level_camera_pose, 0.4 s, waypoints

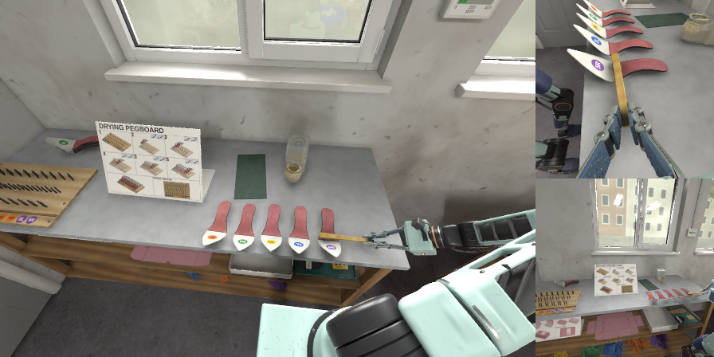R 360 727 346, -74 63 24, 11 -24 96, 13. Base. Head 6 49. Camera 758, 0 75 66, 100 0 0
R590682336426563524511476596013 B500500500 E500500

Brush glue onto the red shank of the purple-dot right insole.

R591682336427564525512476596010 B500501500 E499500
